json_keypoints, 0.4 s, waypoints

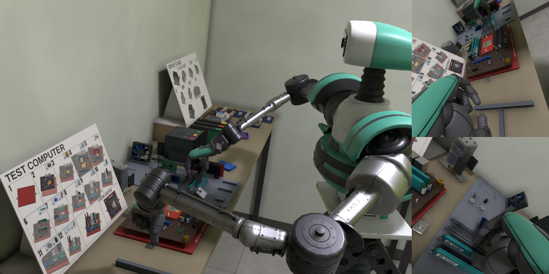R 446 -352 876, 5 -1 -100, 95 -30 5, 13, tips 15 33 124, 23 61 125, 6 61 126, -10 40 66, -21 39 59. L 526 194 967, 0 0 -100, -18 98 0, 8, tips 18 -30 107, 18 -64 108, 7 -44 74, -10 -41 66, -22 -39 60. Base. Camera 434 1057 1565, -1 -94 -35, -99 -3 10
{"right": {"points": [439.5, -351.1, 996.3, 429.7, -346.9, 875.7, 461.4, -357.0, 877.3], "thumb": [14.9, 32.7, 124.0], "index": [23.4, 61.2, 125.3], "middle": [6.4, 60.8, 125.6], "ring": [-9.9, 39.9, 65.6], "little": [-21.0, 39.3, 59.5]}, "left": {"points": [526.8, 194.6, 1086.9, 523.7, 208.1, 966.8, 528.7, 180.1, 966.9], "thumb": [17.7, -30.4, 106.7], "index": [17.8, -63.8, 107.7], "middle": [6.6, -43.9, 74.4], "ring": [-9.6, -40.7, 65.9], "little": [-21.5, -38.8, 59.8]}, "base": [0.0, 0.0, 0.000]}

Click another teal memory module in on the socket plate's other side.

{"right": {"points": [439.1, -350.7, 978.8, 429.4, -346.7, 858.1, 461.0, -356.8, 859.8], "thumb": [15.0, 32.5, 124.0], "index": [24.0, 60.9, 125.3], "middle": [6.4, 60.6, 125.5], "ring": [-10.0, 39.8, 65.6], "little": [-20.7, 39.4, 59.5]}, "left": {"points": [526.9, 194.6, 1086.7, 523.9, 207.8, 966.6, 528.8, 180.4, 966.7], "thumb": [18.4, -30.4, 106.0], "index": [17.8, -63.6, 107.6], "middle": [6.6, -44.0, 74.5], "little": [-21.3, -39.5, 59.4]}}
